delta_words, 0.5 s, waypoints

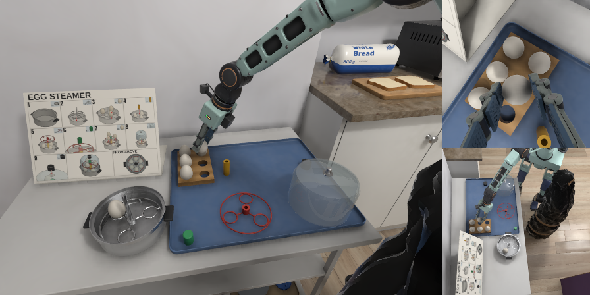R -66 431 645, -37 90 24, 55 0 84, 41. Base. Camera 544, 0 57 82, 100 0 0

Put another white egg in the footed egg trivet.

R up 62 near 67 tipnear 1 ccw 15 tipleft 1 close 2 B500500500
